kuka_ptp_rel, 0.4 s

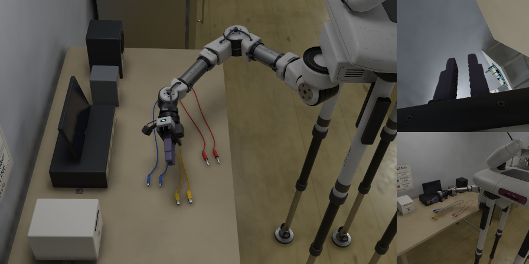R joints 55 86 -99 108 -18 39 23, 703 208 184, -5 97 -22, -31 -22 -92, 16. Torso joints 670. Base. Camera 689 1177 1304, -5 -70 -72, -100 2 4

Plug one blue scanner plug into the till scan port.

PTP_REL {A1 -1.54, A2 -0.89, A3 2.86, A4 -7.75, A5 -11.53, A6 14.52, A7 -19.51}
SET_torso({t1 6.0})
